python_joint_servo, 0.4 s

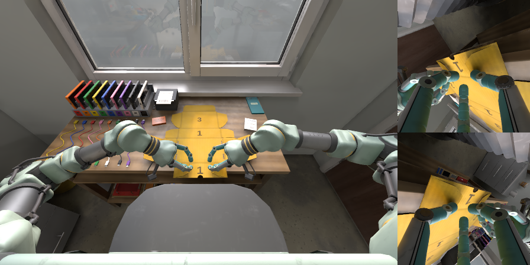R joints 69 50 -90 126 -109 50 146, 376 -55 38, 0 69 -72, 0 72 69, 21, tips 0 -21 148, 15 9 147, -15 9 147. L joints 47 44 -60 126 -122 75 138, 375 42 38, 0 -69 -72, 0 72 -69, 22, tips 0 22 147, 15 -9 147, -15 -9 147. Torso joints 248. Base. Head 0 49. Camera 103 0 540, 65 0 -76, 0 -100 0
right.servo_j([1.213, 0.880, -1.563, 2.197, -1.904, 0.881, 2.553])
right.gripper.move(0.021)
right.move_thumb(0.000, -0.021, 0.148)
right.move_index(0.015, 0.009, 0.147)
right.move_middle(-0.015, 0.009, 0.147)
left.servo_j([0.825, 0.771, -1.051, 2.201, -2.128, 1.301, 2.413])
left.gripper.move(0.022)
left.move_thumb(0.000, 0.022, 0.147)
left.move_index(0.015, -0.009, 0.147)
left.move_middle(-0.015, -0.009, 0.147)
torso.move(0.248)
base.move(0.000, 0.000, 0.000)
head.move(0.000, 0.854)

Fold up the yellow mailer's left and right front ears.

right.servo_j([1.392, 0.794, -1.629, 2.264, -2.056, 1.117, 2.731])
right.gripper.move(0.023)
right.move_thumb(0.000, -0.021, 0.147)
right.move_index(0.017, 0.010, 0.147)
right.move_middle(-0.017, 0.010, 0.147)
left.servo_j([1.037, 0.711, -1.175, 2.263, -2.270, 1.534, 2.564])
left.gripper.move(0.024)
left.move_thumb(0.000, 0.020, 0.146)
left.move_index(0.017, -0.010, 0.147)
left.move_middle(-0.017, -0.010, 0.147)
